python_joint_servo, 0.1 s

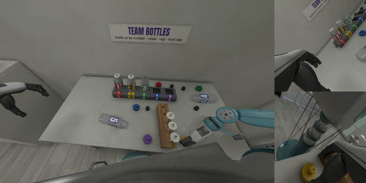R joints 81 92 -127 125 106 -41 -97, 178 -316 66, 1 0 -100, -26 97 0, 76, tips 15 1 125, 21 92 126, 4 92 125. L joints 113 96 -103 125 88 -57 5, 397 373 293, 0 0 -100, -90 43 0, 85, tips 15 3 124, 21 -97 125, 4 -97 125. Torso joints 353. Base. Camera 127 -13 622, 61 -11 -79, -18 -98 0
right.servo_j([1.409, 1.608, -2.209, 2.183, 1.857, -0.717, -1.687])
right.gripper.move(0.076)
right.move_thumb(0.015, 0.001, 0.125)
right.move_index(0.021, 0.092, 0.126)
right.move_middle(0.004, 0.092, 0.125)
left.servo_j([1.974, 1.670, -1.805, 2.179, 1.542, -1.003, 0.082])
left.gripper.move(0.085)
left.move_thumb(0.015, 0.003, 0.124)
left.move_index(0.021, -0.097, 0.125)
left.move_middle(0.004, -0.097, 0.125)
torso.move(0.353)
base.move(0.000, 0.000, 0.000)

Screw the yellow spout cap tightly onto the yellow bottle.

right.servo_j([1.407, 1.602, -2.210, 2.181, 1.856, -0.712, -1.684])
right.gripper.move(0.077)
right.move_thumb(0.015, 0.000, 0.125)
right.move_index(0.021, 0.091, 0.126)
right.move_middle(0.004, 0.093, 0.126)
left.move_thumb(0.015, 0.003, 0.125)
